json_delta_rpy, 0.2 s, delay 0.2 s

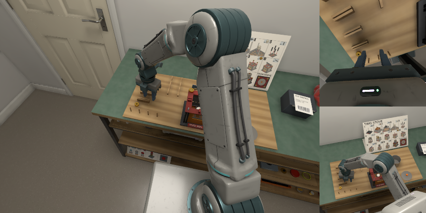R 477 312 97, 0 -1 -100, -34 -94 1, 40. Camera -5 164 710, 57 11 -81, 19 -98 0

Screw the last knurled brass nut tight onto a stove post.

{"arm": {"position": {"x": -3.2, "y": 23.8, "z": -14.3}, "rotation": {"roll": -0.1, "pitch": -0.4, "yaw": 10.5}}}
